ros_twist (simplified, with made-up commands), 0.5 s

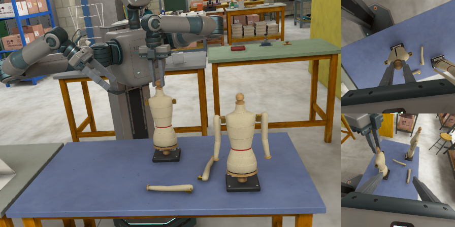R 452 -409 430, 43 51 -74, 77 -64 0, 108. L 462 -181 368, 0 0 -100, 84 54 0, 28. Base. Camera 1615 -989 759, -75 56 -36, 62 77 -10

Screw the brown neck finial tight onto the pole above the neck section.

right_twist: {linear: {x: 0.000, y: 0.000, z: 0.000}, angular: {x: 0.00, y: 0.00, z: 0.00}}
right_gripper: {position: 0.108}
left_twist: {linear: {x: 0.000, y: 0.001, z: 0.000}, angular: {x: 0.00, y: -0.01, z: 0.98}}
left_gripper: {position: 0.041}
cmd_vel: {linear: {x: 0.000, y: 0.000}, angular: {z: 0.000}}
